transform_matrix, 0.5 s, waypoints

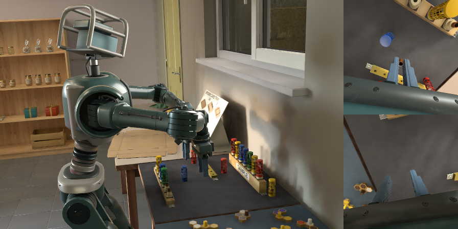R 408 -161 116, 5 -2 -100, -7 100 -2, 41. L 389 85 98, 0 0 -100, -26 97 0, 10. Base. Camera 92 -1508 670, 15 96 -23, 99 -16 -5
right matrix: -0.996 -0.070 0.048 0.408 -0.070 0.997 -0.018 -0.161 -0.046 -0.021 -0.999 0.116; gripper: 0.041
left matrix: -0.966 -0.259 0.001 0.389 -0.259 0.966 0.003 0.085 -0.002 0.002 -1.000 0.098; gripper: 0.010
base: 0.000 0.000 0.000

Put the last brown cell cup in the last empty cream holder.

right matrix: -0.950 0.300 0.089 0.516 0.296 0.954 -0.053 -0.179 -0.101 -0.024 -0.995 0.136
left matrix: -0.879 -0.478 -0.002 0.284 -0.478 0.879 0.003 0.062 0.000 0.004 -1.000 0.098; gripper: 0.008
